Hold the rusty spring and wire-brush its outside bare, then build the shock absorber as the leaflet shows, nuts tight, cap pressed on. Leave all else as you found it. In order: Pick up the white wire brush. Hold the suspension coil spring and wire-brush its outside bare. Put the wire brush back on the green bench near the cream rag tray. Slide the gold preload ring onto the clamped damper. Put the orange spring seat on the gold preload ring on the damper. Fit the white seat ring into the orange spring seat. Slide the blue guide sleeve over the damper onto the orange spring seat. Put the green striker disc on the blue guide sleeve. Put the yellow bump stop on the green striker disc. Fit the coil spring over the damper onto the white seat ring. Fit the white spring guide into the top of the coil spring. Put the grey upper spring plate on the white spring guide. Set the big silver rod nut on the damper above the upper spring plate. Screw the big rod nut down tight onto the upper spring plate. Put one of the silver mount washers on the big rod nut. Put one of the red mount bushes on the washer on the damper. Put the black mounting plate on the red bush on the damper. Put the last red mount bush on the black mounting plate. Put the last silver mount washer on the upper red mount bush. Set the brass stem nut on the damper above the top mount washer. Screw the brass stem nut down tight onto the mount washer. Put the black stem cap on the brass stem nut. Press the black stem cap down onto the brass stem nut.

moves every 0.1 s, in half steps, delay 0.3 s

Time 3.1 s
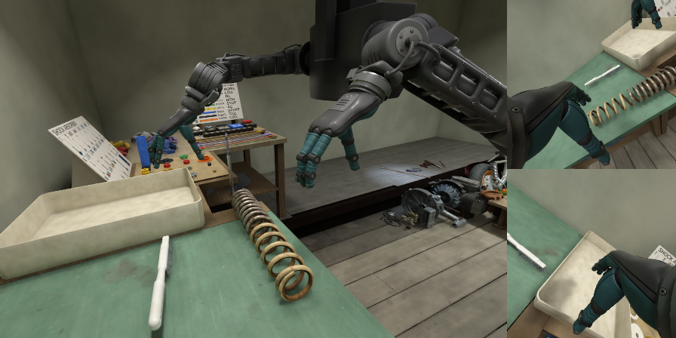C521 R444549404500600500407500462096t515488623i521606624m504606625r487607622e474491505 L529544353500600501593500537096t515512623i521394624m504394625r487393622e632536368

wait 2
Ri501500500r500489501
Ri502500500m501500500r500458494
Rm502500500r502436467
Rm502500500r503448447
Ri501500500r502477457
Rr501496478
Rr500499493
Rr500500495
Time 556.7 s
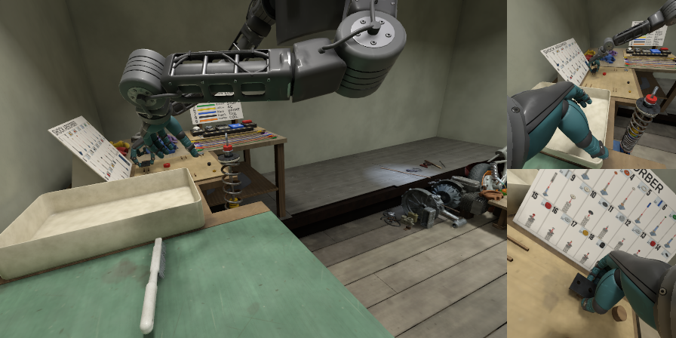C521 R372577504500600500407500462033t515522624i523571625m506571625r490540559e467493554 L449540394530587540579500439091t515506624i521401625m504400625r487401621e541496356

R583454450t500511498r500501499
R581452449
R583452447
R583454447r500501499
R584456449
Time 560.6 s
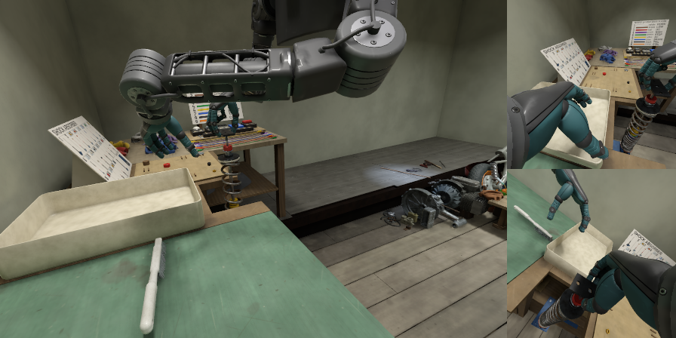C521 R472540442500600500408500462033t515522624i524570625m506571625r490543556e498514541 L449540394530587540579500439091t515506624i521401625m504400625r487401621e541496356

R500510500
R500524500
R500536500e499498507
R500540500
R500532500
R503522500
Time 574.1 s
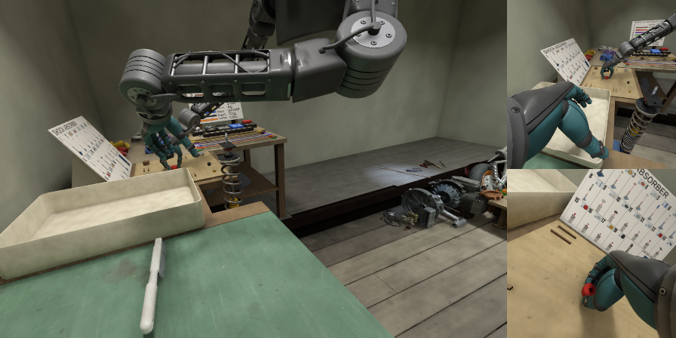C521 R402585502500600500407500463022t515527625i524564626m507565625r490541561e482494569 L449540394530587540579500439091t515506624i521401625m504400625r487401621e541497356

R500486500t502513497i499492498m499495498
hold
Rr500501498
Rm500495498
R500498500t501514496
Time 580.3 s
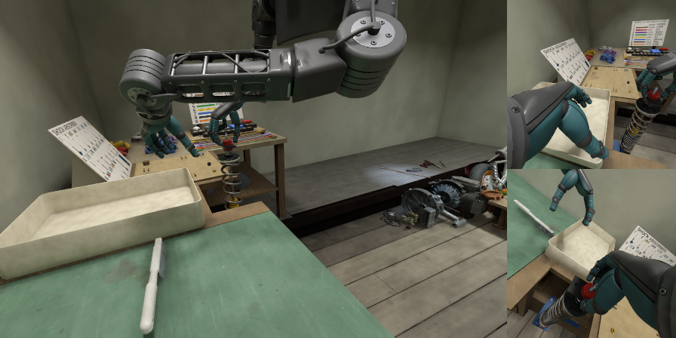C521 R472546442500600500407500462043t515517625i524576626m506576625r490542560e502514542 L449540394530587540579500439091t515506624i521401625m504400625r487401621e541496356

R500486500
R500470500e492500494
R500446500e486500489
R497434508t500496500i500504500m500504500
R483462539
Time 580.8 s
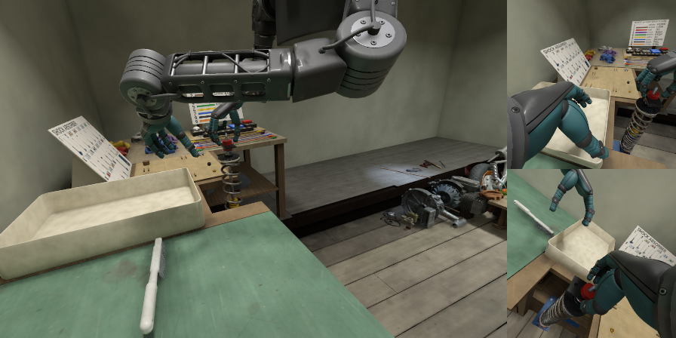C521 R472544442500600500407500462042t515518624i524576626m506576625r490540566e501514541 L449540394530587540579500439091t515506624i521401625m504400625r487401621e541496356

R465500576
R455526600
R454536604e490442619
R454540604e487430616
R454540604e489418609
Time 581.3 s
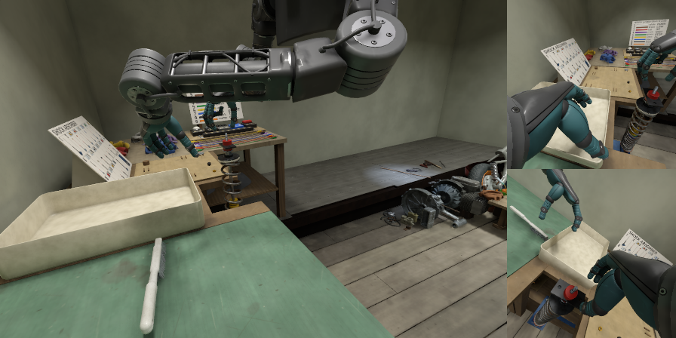C521 R467536453500600500408500462050t515515624i524579626m506580625r490540566e499509555 L449540394530587540579500439091t515506624i521401625m504400625r487401621e541496356

R454540604e489410597
R454540604500502500500e486404586
R452540606
R452540606
R452538606
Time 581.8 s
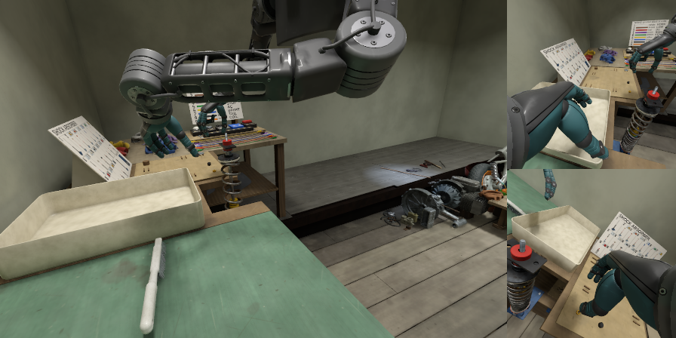C521 R455547482500600500408500462050t515514624i524579626m506580625r490540566e495487583 L449540394530587540579500439091t515506624i521401625m504400625r487401621e541496356

R454538604
R452538603
R452540603
R454540604
R454540604
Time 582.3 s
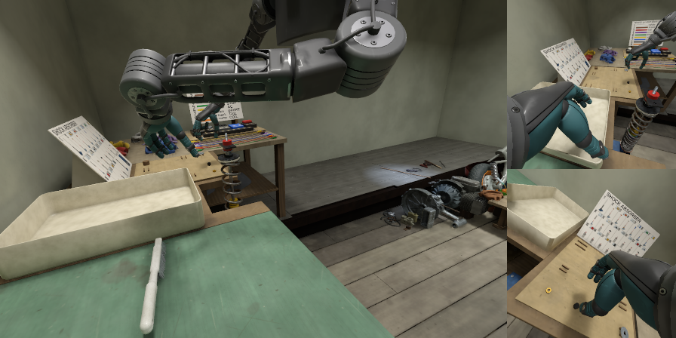C521 R442558510500600500407500462050t515514624i524579626m506580625r490540566e490462595 L449540394530587540579500439091t515506624i521401625m504400625r487401621e541496356

R454538604
R454538601
R458536594
R464532583
R474522562
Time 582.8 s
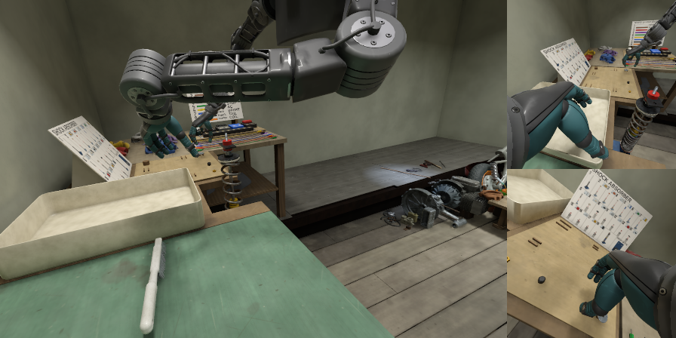C521 R429568538500600500407500462050t515514624i524579626m506580625r490540566e487452597 L449540394530587540579500439091t515506624i521401625m504400625r487401621e541496356

R483514537
R491506514
R497502503
hold
hold
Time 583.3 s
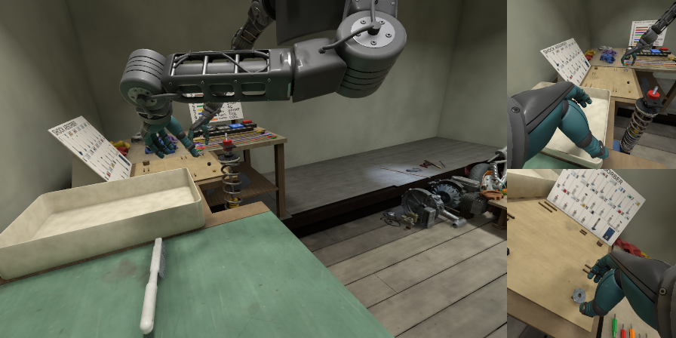C521 R422575555500600500407500462050t515514624i524579626m506580625r490540566e489455597 L449540394530587540579500439091t515506624i521401625m504400625r487401621e541496356

R501510499
R501522496
R503534492
R502538490
R500536492
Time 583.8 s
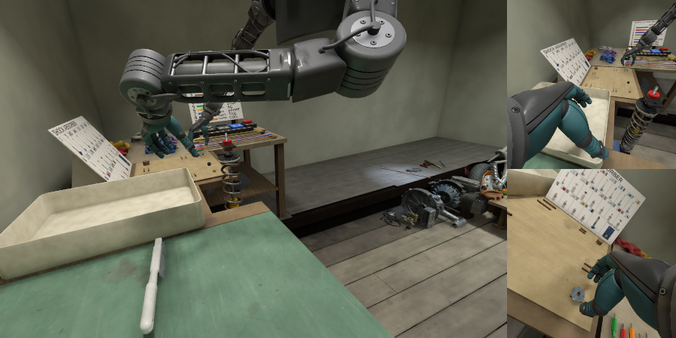C521 R422577555500600500407500462050t515514624i524579626m506580625r490540566e489458596 L449540394530587540579500439091t515506624i521401625m504400625r487401621e541496356

R499530496
R500526500
R500522500
R500512500
Ri500502500
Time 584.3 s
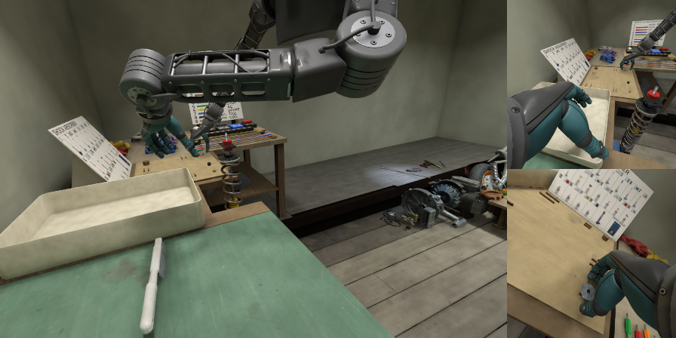C521 R422585554500600500407500462050t515514624i524579626m506580625r490540566e490466594 L449540394530587540579500439091t515506624i521401625m504400625r487401621e541496356

hold
Ri500503500
hold
R503502500i499503500
R503498500t500506500i500496500m500495500
Rm500495500
Rm500495500
Rt500504500i500495500m500495500
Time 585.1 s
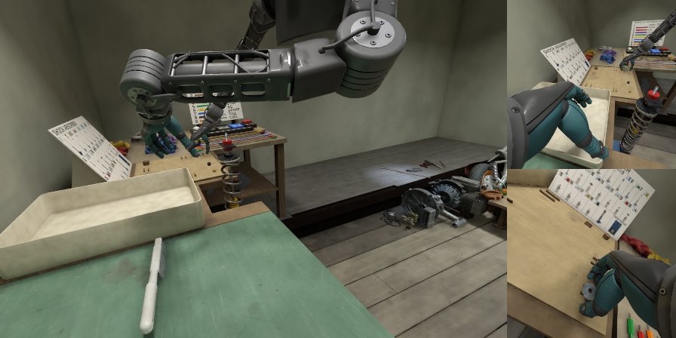C521 R421587554500600500407500462050t515514624i524579625m506580625r490540566e491468593 L449540394530587540579500439091t515506624i521401625m504400625r487401621e541496356

Rt500504500i500495500m500495500
Rt500504500i500495500m500495500
Rt500504500i500495500m500495500
Rt500504500i500495500m500495500
Rt500504500i500495500m500495500
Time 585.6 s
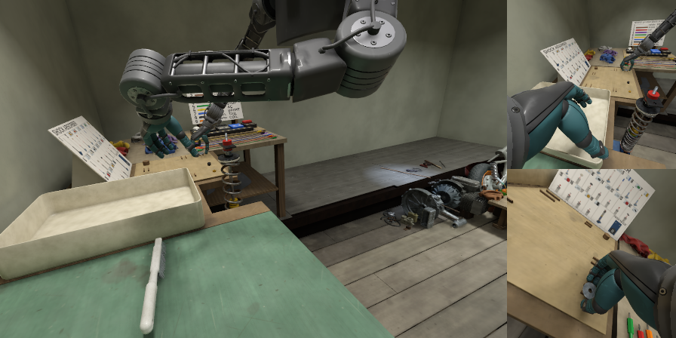C521 R422587554500600500407500462034t515521624i524571625m506571625r490540566e491468593 L449540394530587540579500439091t515506624i521401625m504400625r487401621e541496356

Rt499500500i500495500m500501500
Rt500505499i499499499m500499499
Rt500510498i499498499m500497499r500500497
Rt501510498m500496499
Ri500497499r500500497
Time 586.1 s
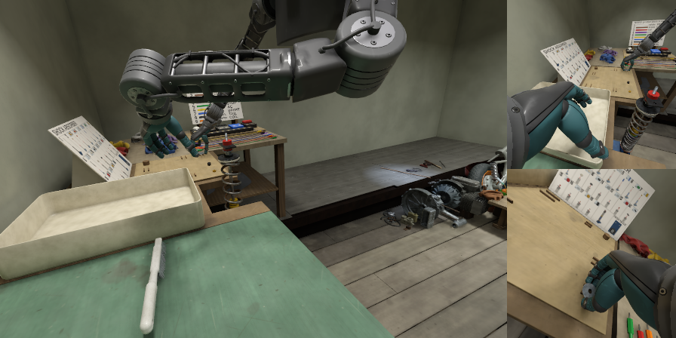C521 R422586554500600500407500462029t515522625i524565626m506568626r490540566e491467593 L449540394530587540579500439091t515506624i521401625m504400625r487401621e541496356

R500498500i500496499m500495498r500500497
R500494500r500500497
R500486500
R501476501r500500497
R501470501e490466510
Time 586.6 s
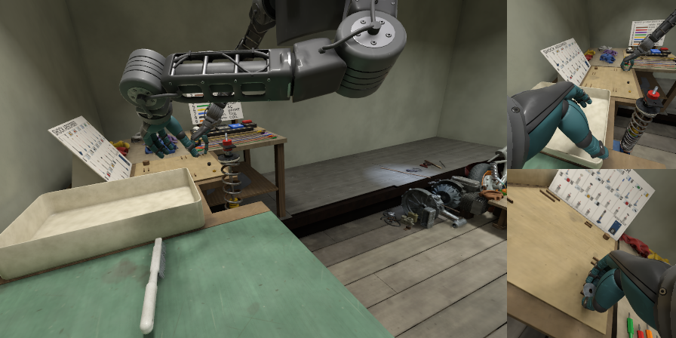C521 R422586553500600500407500462027t515525624i524566625m506568625r490541562e491467593 L449540394530587540579500439091t515506624i521401625m504400625r487401621e541496356

R499468501r500501497
R499470499t501509498
R501482499
Rr500501499
R500500500
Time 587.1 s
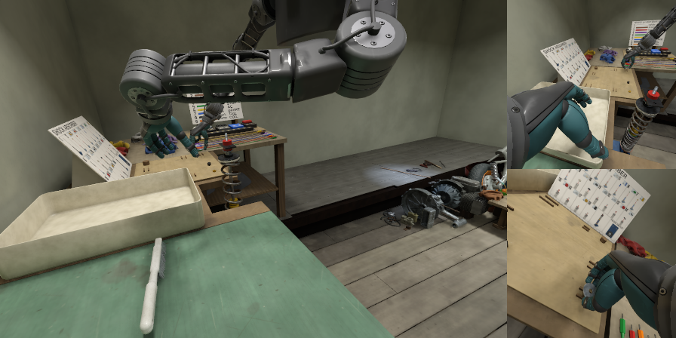C521 R422579554500600500407500462027t515525624i524566625m506568625r490541557e489459596 L449540394530587540579500439091t515506624i521401625m504400625r487401621e541497356

hold
R501500499
R506496489
R513488473
R523478449
R533470425
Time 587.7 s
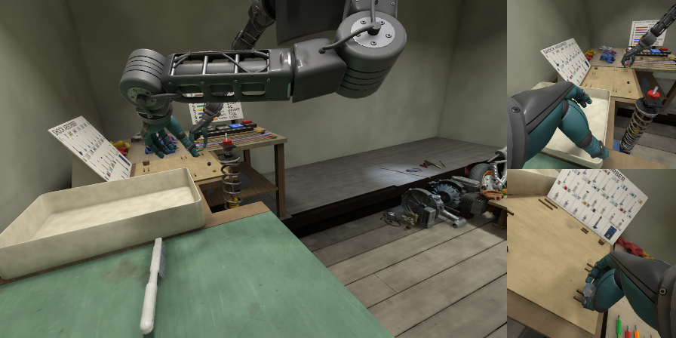C521 R422578553500600500407500462027t516525624i524566625m506568625r490542556e488458596 L449540394530587540579500439091t515506624i521401625m504400625r487401621e541497356

R541466413
R542462409
R542462409
R542462409
R542462409
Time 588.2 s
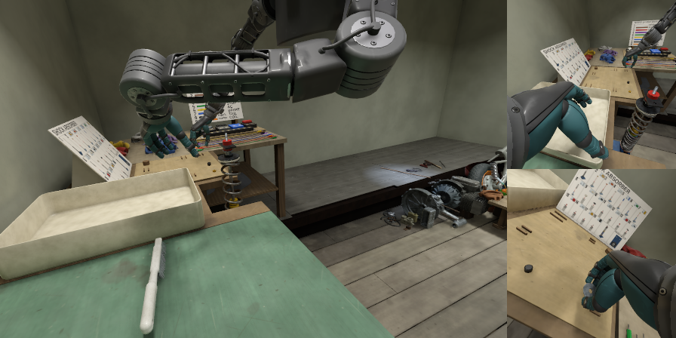C521 R430570536500600500407500463027t516525624i524566625m506568625r490542556e487456596 L449540394530587540579500439091t515506624i521401625m504400625r487401621e541497356

R542462409
R542464409e510552485
R542464409
R541462407
R542462406
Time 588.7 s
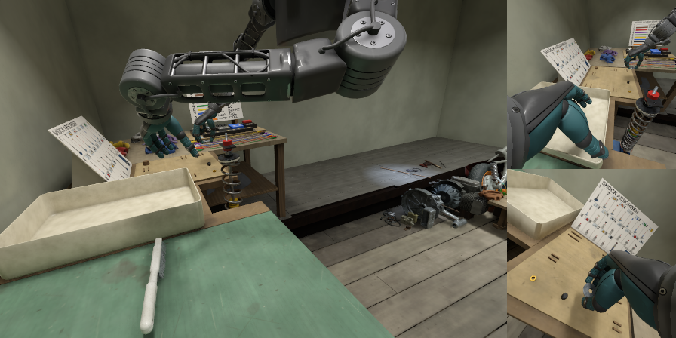C521 R441560511500600500407500463027t516525624i524566625m506568625r490542556e490466594 L449540394530587540579500439091t515506624i521401625m504400625r487401621e541497356

R543462407
R542462409
R542462409e509582432
R541462407
R541462407500498500500
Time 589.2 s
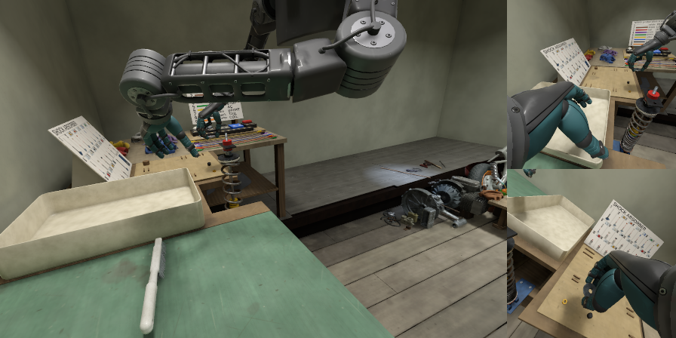C521 R452550488500600500407500463027t516525624i524566625m506568625r490542556e494483585 L449540394530587540579500439091t515506624i521401625m504400625r487401621e541497356

R543464407
R542464409
R541464410e503552394
R538470416e501540401
R535480427e504528415
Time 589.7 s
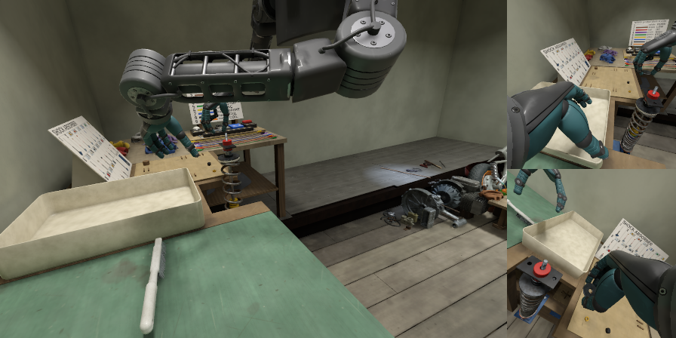C521 R464539461500600500407500462027t516525624i524566625m506568625r490542556e497508557 L449540394530587540579500439091t515506624i521401625m504400625r487401621e541497356

R523502452
R510518479
R501516496
R500506500
hold
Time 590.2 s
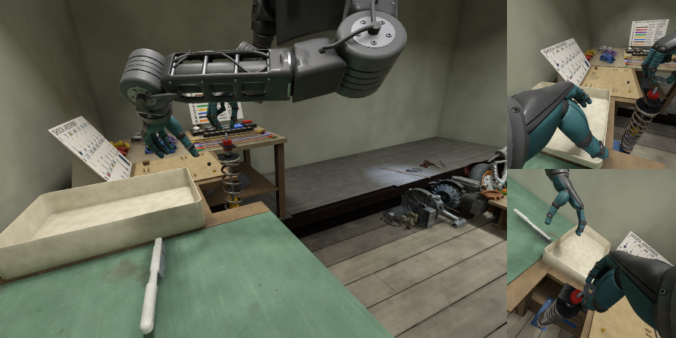C521 R472535442500600500407500462027t516525624i524566625m506568625r490542556e498514539 L449540394530587540579500439091t515506624i521401625m504400625r487401621e541497356

hold
R500508500
R499514499
R499516499
R500514500
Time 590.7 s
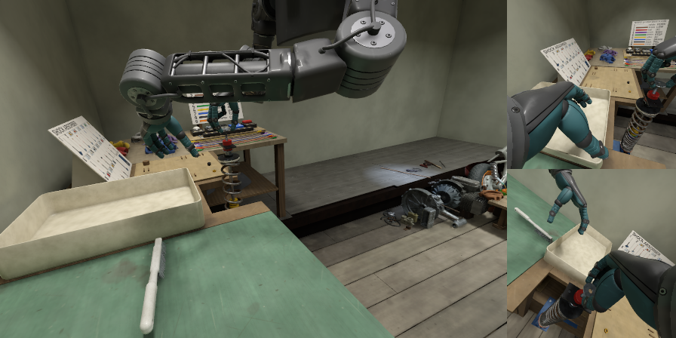C521 R472537442500600500407500462027t516525624i524566625m506568625r490542556e499514540 L449540394530587540579500439091t515506624i521401625m504400625r487401621e541497356

R500508500
hold
hold
hold
hold
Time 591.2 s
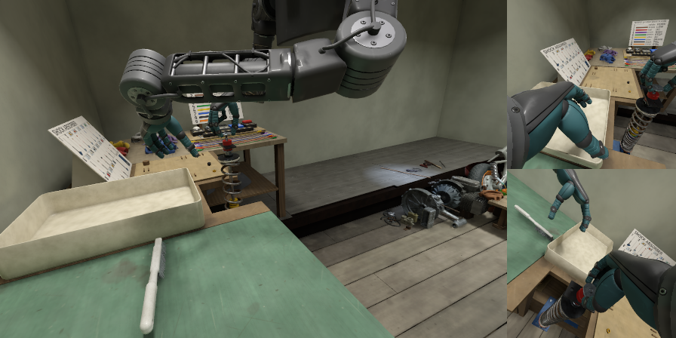C521 R472540442500600500407500462027t516525624i524566625m506568625r490542556e499514540 L449540394530587540579500439091t515506624i521401625m504400625r487401621e541497356

R500506500
R500512500
R500518500
R501518499
R501518499
R500514500
R500508500
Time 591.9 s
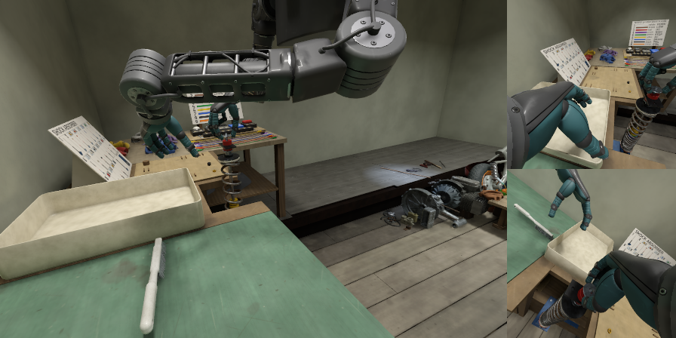C521 R472543442500600500407500462027t516525624i524566625m506568625r490542556e500514541 L449540394530587540579500439091t515506624i521401625m504400625r487401621e541497356

hold
hold
hold
Rt500504499i500498499m500497499
Rt500499500i500499500m500499500
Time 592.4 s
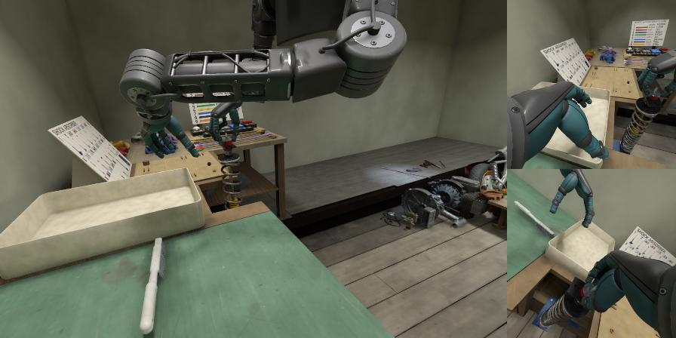C521 R472545442500600500408500462026t516525624i524566625m506568625r490542556e500514541 L449540394530587540579500439091t515506624i521401625m504400625r487401621e541497356

Rt500498500i500502500m500502500
Rt500496500i500505500m500505500
Rt500491500i500512500m500510500r500499502
Rt500493500i500510500r500499505
Rr500498506
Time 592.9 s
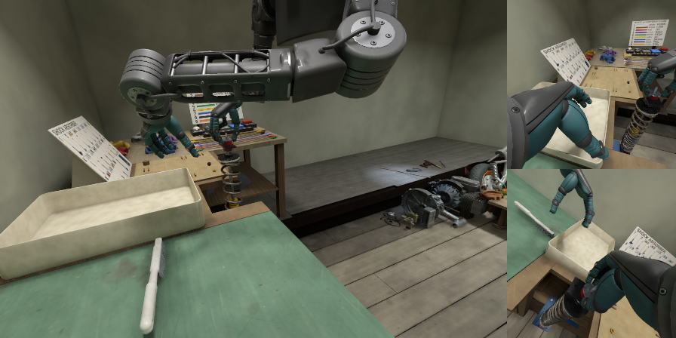C521 R472545442500600500407500462030t515523624i524567625m506569625r490542556e500514541 L449540394530587540579500439091t515506624i521401625m504400625r487401621e541497356

Rr500499506
Rr500499505
hold
R500494500
R500484500
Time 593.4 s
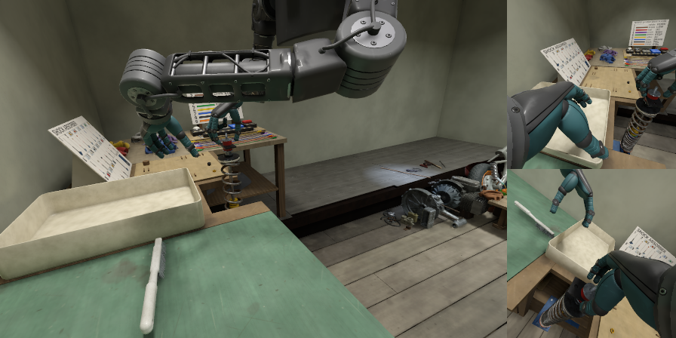C521 R472545442500600500407500462047t515516624i524578625m506578625r490540563e500514541 L449540394530587540579500439091t515506624i521401625m504400625r487401621e541497356

R500466500
R500448500e489500486
R500444500e486500483
R500458500
R500476500
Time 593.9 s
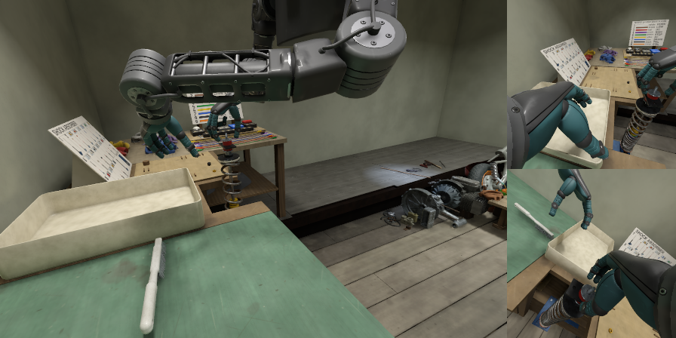C521 R473540442500600500407500462047t515515624i524578625m506578625r490540565e499514540 L449540394530587540579500439091t515506624i521401625m504400625r487401621e541496356

hold
hold
hold
hold
hold
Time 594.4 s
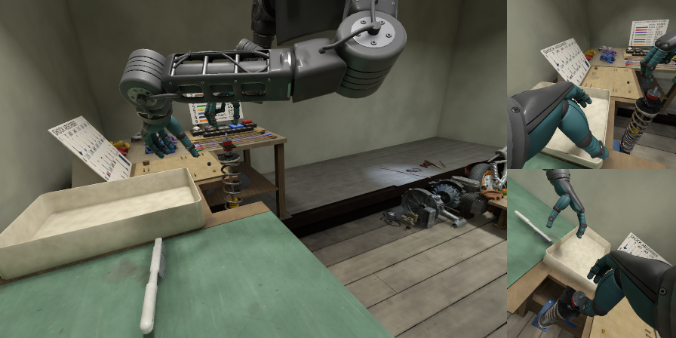C521 R472532442500600500407500462047t515515624i524578625m506578625r490540565e498515538 L449540394530587540579500439091t515506624i521401625m504400625r487401621e541496356

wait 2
Ri499501501m500499500
R499500499t500494501i498508502m499490497
Rt500484501i495518501m499474480
Rt500477499i493523498m499468461
Rt500479498i494519497m500478456
Rm501491470
Ri498504499m501497490
Rm501499496
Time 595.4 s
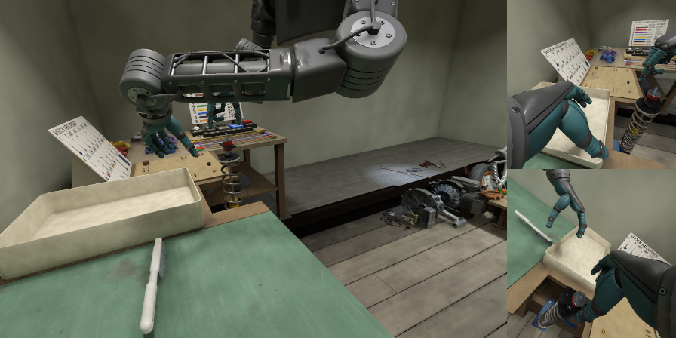C521 R472532442500600500407500462064t515494624i517602625m505545588r490540565e498515537 L449540394530587540579500439091t515506624i521401625m504400625r487401621e541496356

hold
R499500504500504500500t500515501i500489501m500501497
R494500514500510500500i500488502
R485504534500520500500t500513499i500487500
R475508555500532500500t500508493i500488490
R470518569500544500500t500511486i499489487
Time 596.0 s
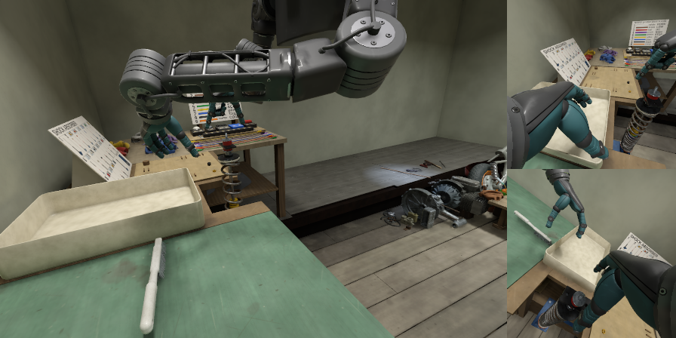C521 R472532442500600500407500464060t515496625i516599625m506543574r490540565e498515538 L449540394530587540579500439091t515506624i521401625m504400625r487401621e541496356

R465532579500554500500t500511484i500489484e528496537
R465548579501558501500t501511488i501490490e532496533
R467562572501560501500t501512494i502490495e537498520
R471572562500560500500i501491499e540502506
R475576555500560500500t501503500i501495500e538504493
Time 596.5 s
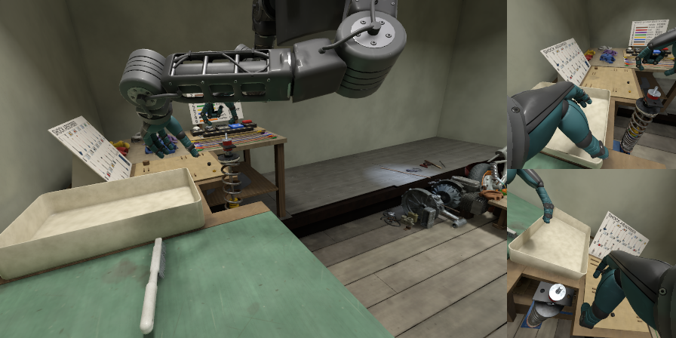C521 R465537459500600499400500501031t516515610i515579610m506544574r490540565e505514547 L449540394530587540579500439091t515506624i521401625m504400625r487401621e541497356

R477578551501560501500i500496500e536508482
R478578546501560501500t500499500e531508472
R480578545500560500500t500502500i500498500e527510465
R481578544500560500500t500504500e523510461
R483574539500556500500t500502499i500497499e516510459
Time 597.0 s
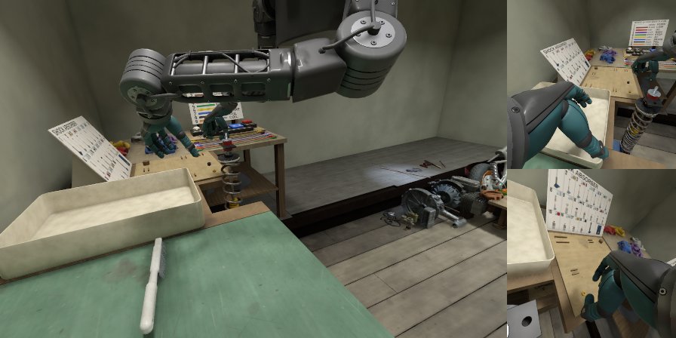C521 R457558475500600500417500555017t517523607i517568608m506544574r490540565e515515545 L449540394530587540579500439091t515506624i521401625m504400625r487401621e541497356

R485564534501550501500t500502500i500499500e509508460
R488548525501538501500t500501499i500498499
R491530517500524500500t500501500i500501500
R494516508500512500500
R499506504
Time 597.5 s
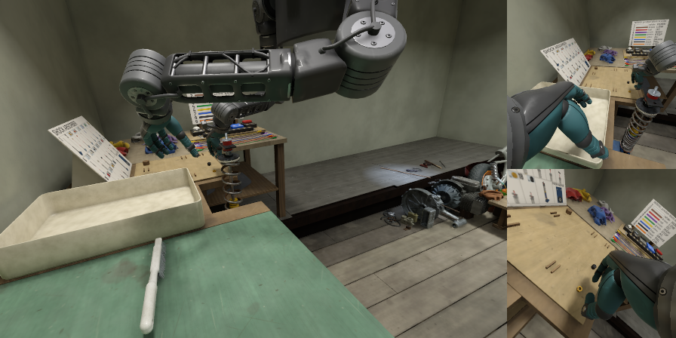C521 R453577486500600500455500589013t517526606i517566608m506544574r490540565e519517534 L449540394530587540579500439091t515506624i521401625m504400625r487401621e541497356

hold
R500500500500500500500
hold
R499504499
R496512499
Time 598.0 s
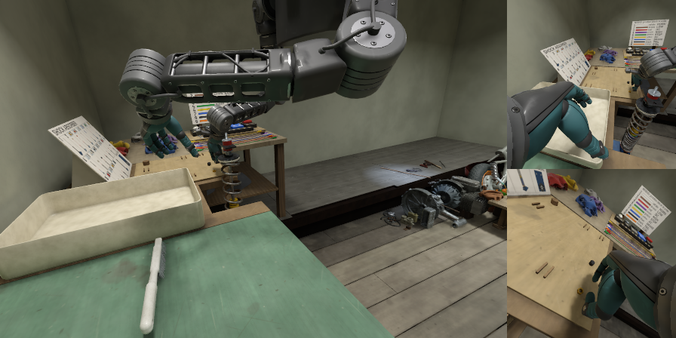C521 R452580488500600500462500593013t517527606i517567607m506544574r490540565e519517533 L449540394530587540579500439091t515506624i521401625m504400625r487401621e541497356

R493524501
R490534501
R490538501
R494532500
R497526500
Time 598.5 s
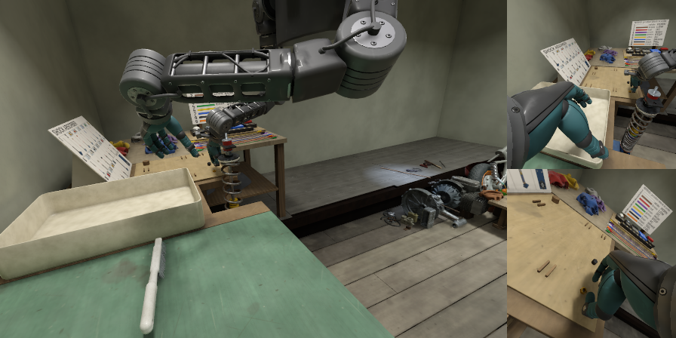C521 R451585488500600500462500593013t517527606i517567607m506544574r490540565e518518532 L449540394530587540579500439091t515506624i521401625m504400625r487401621e541497356

R499522501
R500514500
R500506500
hold
Ri500500501
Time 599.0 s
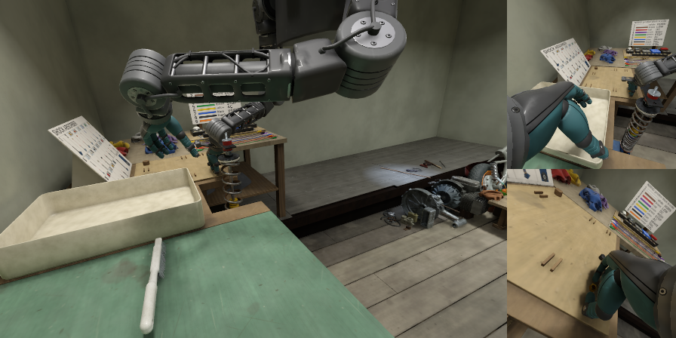C521 R450592488500600500462500593012t517527606i518566607m506544574r490540565e517518530 L449540394530587540579500439091t515506624i521401625m504400625r487401621e541497356

Rt501500501
Ri500500502
hold
Rt501505500i500496501
R501504499i500496501
R501504499i500496500
Ri500496500
Rt500501500i501496500
Rt500498501
Rt500496501i501496501
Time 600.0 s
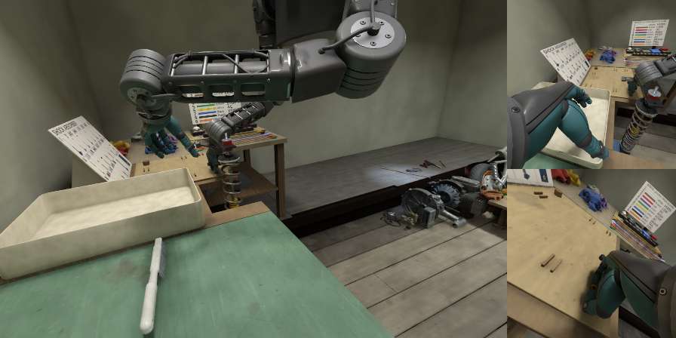C521 R449592488500600500462500593006t518532606i518563607m506544574r490540565e517518530 L449540394530587540579500439091t515506624i521401625m504400625r487401621e541497356

Ri500496501
Ri500496501
Ri500496501
Rt500499500i500496501
Ri500496500
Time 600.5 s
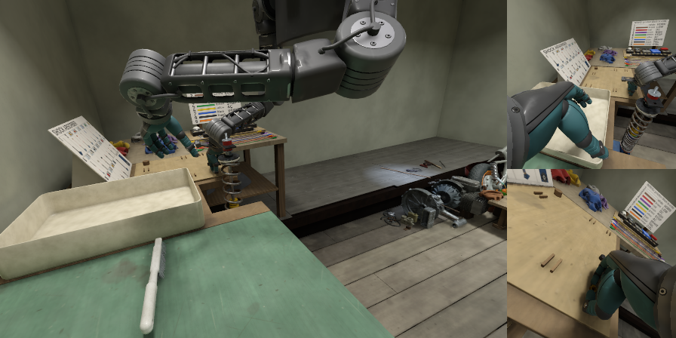C521 R449591488499600500462500593005t518530606i519558607m506544574r490540565e517518530 L449540394530587540579500439091t515506624i521401625m504400625r487401621e541497356

Rt500501500i499500500
Rt500505498i500498498m500500499r500500499
Rt501509497i501495497m500500497r500500497
Rt501509496i502492496
Rm500500497r500500497
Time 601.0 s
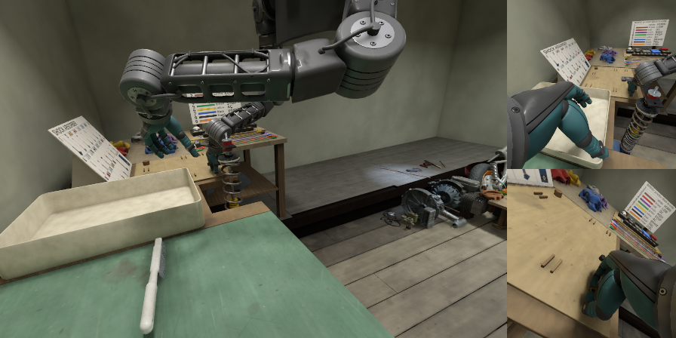C521 R449591488499600500462500593005t518529606i519555607m506544574r490540565e517518530 L449540394530587540579500439091t515506624i521401625m504400625r487401621e541497356

Rm500500497r500500497
R500500500t499506496m500500497
R500494500m500500497r500500497
R500484500i500490494m500500497r500501497
R501472501
